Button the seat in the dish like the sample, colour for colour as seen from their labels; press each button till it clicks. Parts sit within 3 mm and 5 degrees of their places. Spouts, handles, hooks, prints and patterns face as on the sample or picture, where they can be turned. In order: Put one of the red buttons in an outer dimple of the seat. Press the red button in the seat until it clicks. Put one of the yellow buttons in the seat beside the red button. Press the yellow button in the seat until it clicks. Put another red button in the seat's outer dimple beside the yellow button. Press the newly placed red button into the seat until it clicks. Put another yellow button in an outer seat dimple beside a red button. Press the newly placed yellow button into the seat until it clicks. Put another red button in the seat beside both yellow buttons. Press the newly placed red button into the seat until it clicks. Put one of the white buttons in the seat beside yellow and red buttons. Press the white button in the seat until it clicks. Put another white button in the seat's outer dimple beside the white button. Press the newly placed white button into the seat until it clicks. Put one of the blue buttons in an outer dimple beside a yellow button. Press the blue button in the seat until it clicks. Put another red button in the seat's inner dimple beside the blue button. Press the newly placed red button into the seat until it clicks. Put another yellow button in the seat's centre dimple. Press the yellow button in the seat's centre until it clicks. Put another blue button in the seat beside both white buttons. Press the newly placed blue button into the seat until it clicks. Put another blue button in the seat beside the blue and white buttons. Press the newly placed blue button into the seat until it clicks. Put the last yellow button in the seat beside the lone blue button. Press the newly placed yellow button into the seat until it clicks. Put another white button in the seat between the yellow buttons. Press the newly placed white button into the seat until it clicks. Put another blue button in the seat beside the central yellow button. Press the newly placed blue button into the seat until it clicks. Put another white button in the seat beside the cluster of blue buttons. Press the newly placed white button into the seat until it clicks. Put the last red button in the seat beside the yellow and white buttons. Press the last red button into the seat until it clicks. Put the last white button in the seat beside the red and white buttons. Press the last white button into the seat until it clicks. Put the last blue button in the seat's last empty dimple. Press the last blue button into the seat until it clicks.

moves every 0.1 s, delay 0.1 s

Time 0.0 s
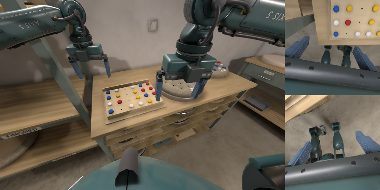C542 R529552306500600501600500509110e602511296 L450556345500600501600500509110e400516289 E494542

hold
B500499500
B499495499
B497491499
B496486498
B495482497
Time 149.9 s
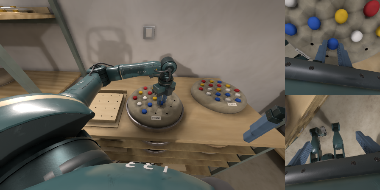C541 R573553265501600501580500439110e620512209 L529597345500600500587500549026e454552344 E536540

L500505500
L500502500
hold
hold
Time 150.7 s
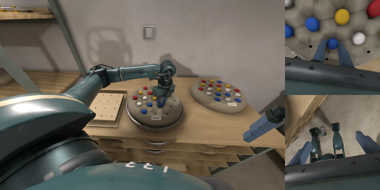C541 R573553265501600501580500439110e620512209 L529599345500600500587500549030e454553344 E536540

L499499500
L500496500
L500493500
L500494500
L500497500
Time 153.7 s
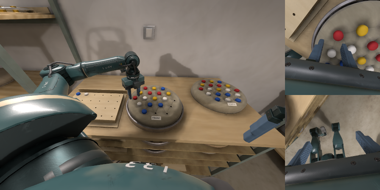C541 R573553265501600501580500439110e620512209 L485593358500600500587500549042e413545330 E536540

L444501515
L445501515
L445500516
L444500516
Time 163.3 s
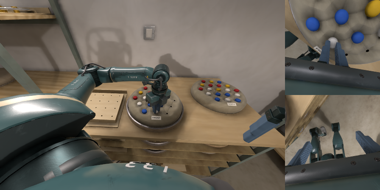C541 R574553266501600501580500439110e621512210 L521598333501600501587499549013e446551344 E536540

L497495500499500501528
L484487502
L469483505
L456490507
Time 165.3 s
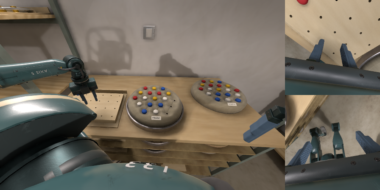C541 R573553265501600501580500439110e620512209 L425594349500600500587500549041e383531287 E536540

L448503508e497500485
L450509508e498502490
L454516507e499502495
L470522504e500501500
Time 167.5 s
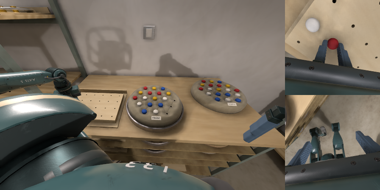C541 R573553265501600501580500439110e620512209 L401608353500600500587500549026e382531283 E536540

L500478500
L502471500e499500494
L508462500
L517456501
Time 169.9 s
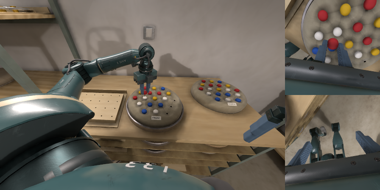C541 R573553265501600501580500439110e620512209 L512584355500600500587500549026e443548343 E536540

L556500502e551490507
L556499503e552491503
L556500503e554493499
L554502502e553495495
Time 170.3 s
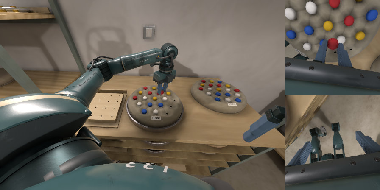C541 R573554265501600501580500439110e620512209 L536585356500600500587500549026e466545345 E536540

L545504502e546498493
L532506502
L516506502
hold
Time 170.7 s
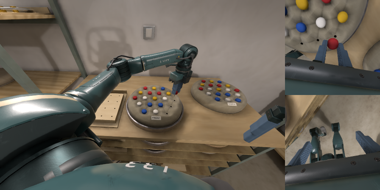C541 R573553265501600501580500439110e620512209 L553586356500600500587500549026e480544342 E536540

L500500500
hold
L500501500
L499507500
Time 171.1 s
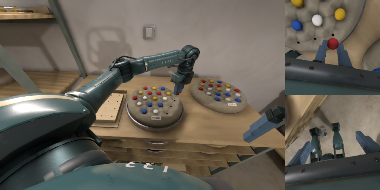C541 R573553265501600501580500439110e620512209 L553586356500600500587500549026e480544342 E536540

L499513500
L500516501
L500517500
L500515500
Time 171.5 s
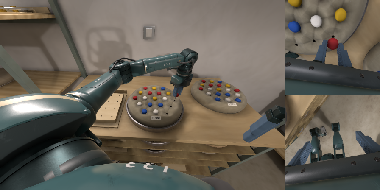C541 R573553265501600501580500439110e620512209 L553592356500600500587500549026e480547342 E536540

L499513500
L499512500
L500510500
L500506500
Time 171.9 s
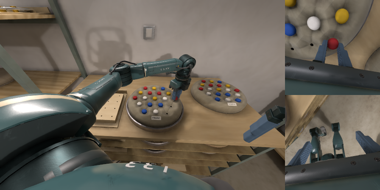C541 R573553265501600501580500439110e620512209 L553597356501600500587499549026e479550341 E536540

hold
hold
L500500500500500500510
L500500500500500500505
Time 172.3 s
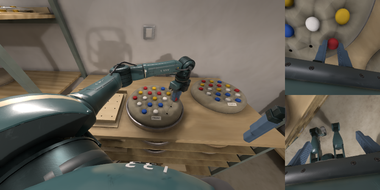C541 R573553265501600501580500439110e620512209 L553598356500600500587500549029e479550341 E536540

hold
hold
hold
L500496500
L500493500
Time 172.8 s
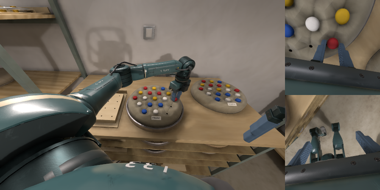C541 R573553265501600501580500439110e620512209 L553598356500600500587500549031e479550341 E536540

L500494500
L500497500
hold
L500499500500500500483
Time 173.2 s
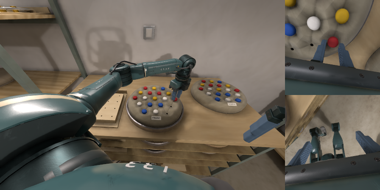C541 R573553265501600501580500439110e620512209 L553596356500600500587500549031e480549342 E536540

L500500500
hold
hold
L500501500
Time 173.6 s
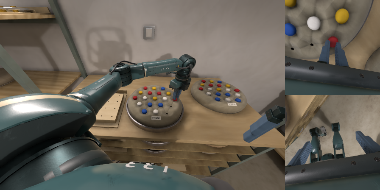C541 R573553265501600501580500439110e620512209 L553596356500600500587500549014e480549342 E536540

L500507500
L500514500
L500519500
L499525500
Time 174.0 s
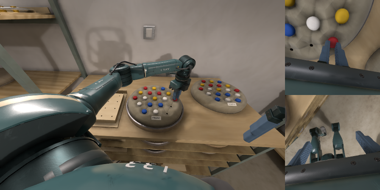C541 R574553266501600501580500439110e621512209 L554597357501600501587498549013e480550342 E536540

L499526500
hold
hold
L499510500
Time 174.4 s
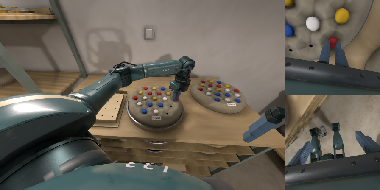C541 R574554266501600501580500439110e621512210 L554598357502600502587498549013e480550343 E536540

L497496500498500502528
L483488499
L466482499
L452488498
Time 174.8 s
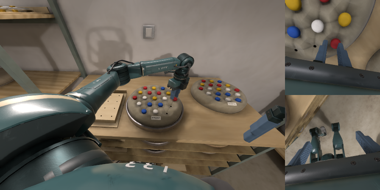C541 R573553265501600501580500439110e620512209 L546593356500600500587500549033e472548343 E536540

L446496499
L443501498
L443500498
L442501498
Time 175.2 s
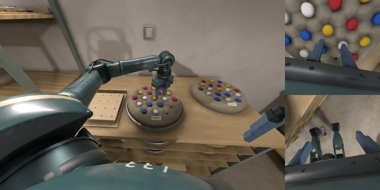C541 R573553265500600501580500439110e620512209 L523592356500600500587499549041e449548344 E536540

L442501498
L442501498
L443500498
L443500499
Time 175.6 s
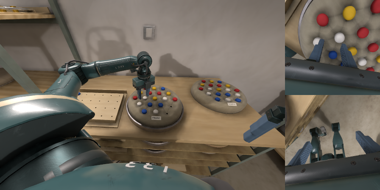C541 R573553265500600501580500439110e620512209 L498593356500600500587499549041e426547338 E536540

L442501498
L442501498
L443501498
L443500499
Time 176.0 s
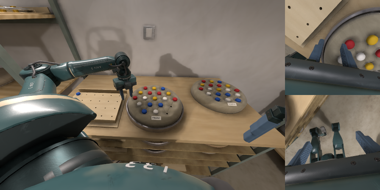C541 R573553265500600501580500439110e620512209 L474593355500600500587500549041e405542324 E536540

L443500499
L443500498
L443501498
L443501498e477488459
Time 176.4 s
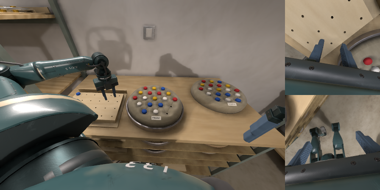C541 R573553265501600501580500439110e620512209 L450593355500600500587500549041e391536307 E536540

L442500498e481491460
L443500498
L443500498
L443501499
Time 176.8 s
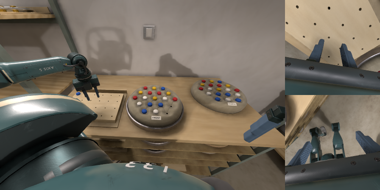C541 R573553265501600501580500439110e620512209 L428593355500600500587500549041e386532295 E536540

L443501498
L444501498e495498478
L443502498e496501482
L444508498
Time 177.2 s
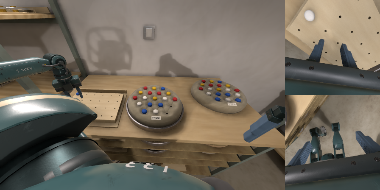C541 R573553265501600501580500439110e620512209 L401594355500600500587500549041e382530282 E536540

L449515498
L467522499
L484526500
L496518501
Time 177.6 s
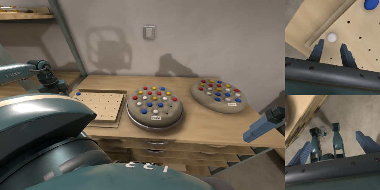C541 R573554265501600501580500439110e620512209 L386603354500600500587500549041e382531281 E536540

L499506500500500500500
hold
hold
L501507500500500500497
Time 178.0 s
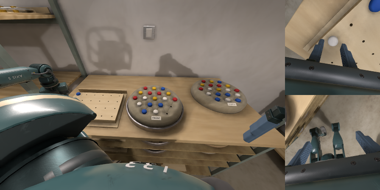C541 R573554265501600501580500439110e620512209 L386604354500600500587500549041e382531281 E536540

L501514500
L500513500
L500507500500500500461
hold
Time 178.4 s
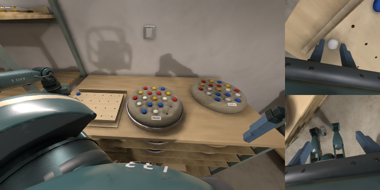C541 R573554265501600501580500439110e620512209 L386609354500600500587500549030e382532282 E536540

L501499500
hold
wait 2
L500499500
L500494500e499503496
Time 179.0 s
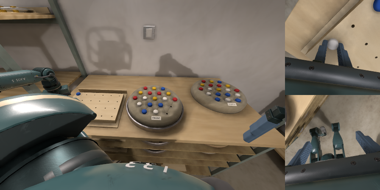C541 R573554265501600501580500439110e620512209 L386609354500600500587500549026e382531282 E536540

L500486500
L500478500
L501471500
L507462500
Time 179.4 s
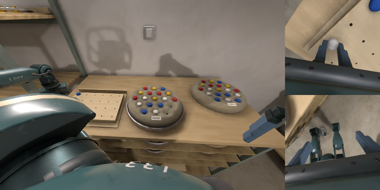C541 R573554265501600501580500439110e620512209 L386602354500600500587500549026e382531280 E536540

L516457499
L531465498e501496500
L543478498e501500505
L551490498e501502509
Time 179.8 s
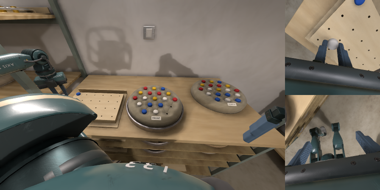C541 R573553265501600500580500439110e620512209 L395586354500600500587500549026e382528280 E536540

L553497498
L555501498
L555501498
L554500498
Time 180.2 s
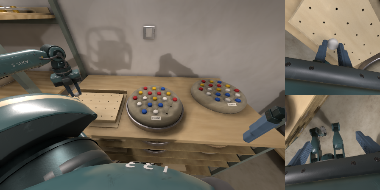C541 R573554265501600501580500439110e620512209 L418585352500600500587500549026e383529287 E536540

L554500498
L554500498e510512533
L555500498
L554500498
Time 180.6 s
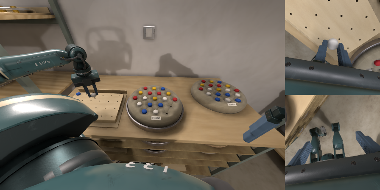C541 R573554265501600501580500439110e620512209 L441584351500600500587500549026e388533301 E536540

L554501497
L554501497
L554500498
L555500498
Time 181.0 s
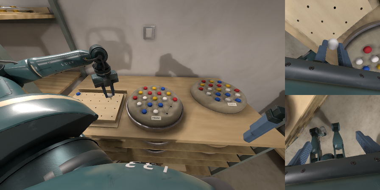C541 R573553265501600501580500439110e620512209 L464584349500600500587500549026e399540318 E536540

L554500498
L554500497
L555500497e547512533
L555501498e549508529
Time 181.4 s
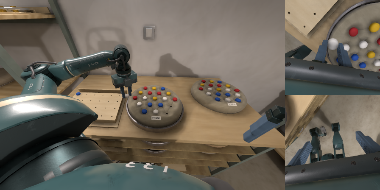C541 R573553265501600501580500439110e620512209 L487584348500600500587500549026e418546334 E536540

L554501498
L555500497
L555500497e553497517
L554500497e550493512
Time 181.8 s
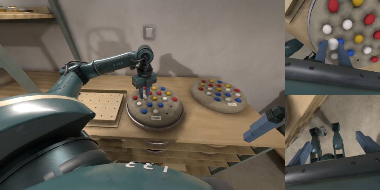C541 R573553265501600501580500439110e620512209 L511584346500600500587500549026e441548343 E536540

L554500497e552489509
L554501497e551490505
L552501498e549494501
L542503498e540497499
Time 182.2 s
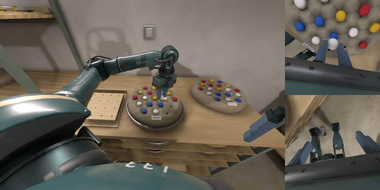C541 R573554265501600501580500439110e620512209 L534585344500600500587500549026e462544345 E536540

L530508499
L515505500
L505500500
hold
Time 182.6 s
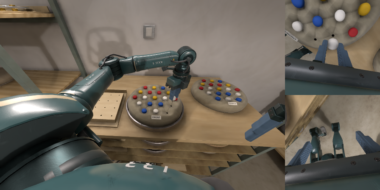C541 R573552265501600501580500439110e620511209 L544585344500600500587500549026e470543344 E536540

hold
L500508500
L500516500
L499519500
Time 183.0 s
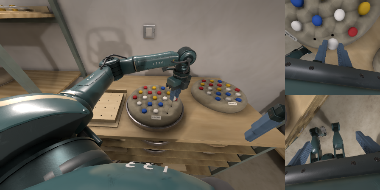C541 R573552265501600501580500439110e620512209 L545587344500600500587500549026e470545344 E536540

L499517500
L500515500
L500513500
L500512500
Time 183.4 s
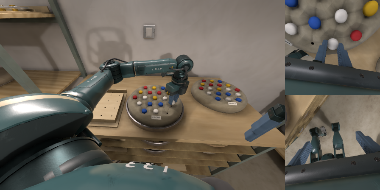C541 R573552265501600501580500439110e620512209 L545594344500600500587500549026e469548344 E536540

L500510500
hold
L500502500
hold
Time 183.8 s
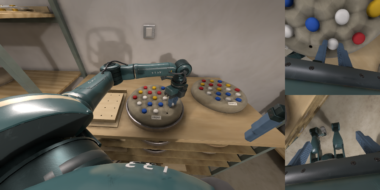C541 R573552265501600501580500439110e620512209 L545598344501600500587500549026e469549344 E536540

hold
L500499500500500501510
L500499500500500501505
L500500500
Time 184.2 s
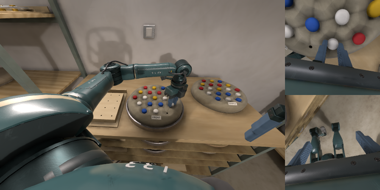C541 R573552265501600501580500439110e620512209 L545598344500600500587500549030e470549344 E536540

hold
L500500500
L500496500
L500493500
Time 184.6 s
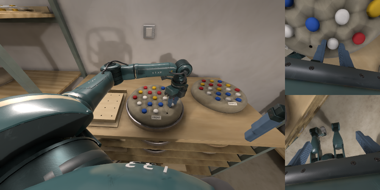C541 R573552265501600501580500439110e620512209 L544597344500600500587501549031e470549344 E536540

L500494500
hold
L500499500
L500499500500500500483
hold
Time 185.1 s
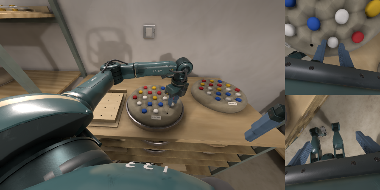C541 R573552265501600501580500439110e620512209 L544595344500600500587500549031e470548344 E536540

hold
hold
hold
hold
L500504500
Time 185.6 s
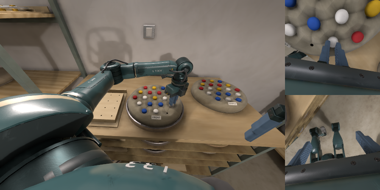C541 R573552265501600501580500439110e620512209 L544595344500600500587500549014e470548344 E536540

L500510500
L500515500
L500520500500500500500
L499523500
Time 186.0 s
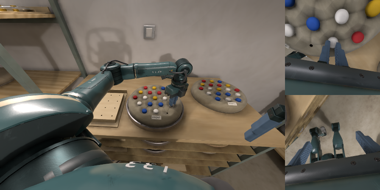C541 R574552266501600501580500439110e621512210 L545597344501600501587499549013e470549345 E536540

L499523501
hold
hold
L500509501
L497497501499500501529
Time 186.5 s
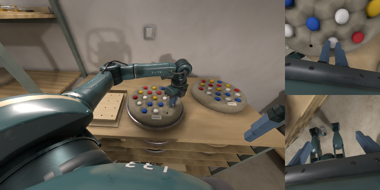C541 R574552266501600501580500439110e621512209 L545596344501600501587499549013e470549344 E536540

L484488504499500501500
L469483508
L456488510
L449497512
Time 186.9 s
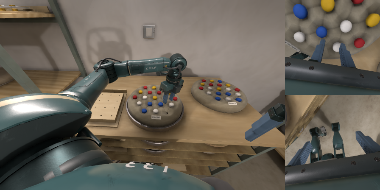C541 R573552265501600501580500439110e620511209 L533591347500600500587500549042e458546345 E536540

L447501513
L446501513
L446500513
L446500513
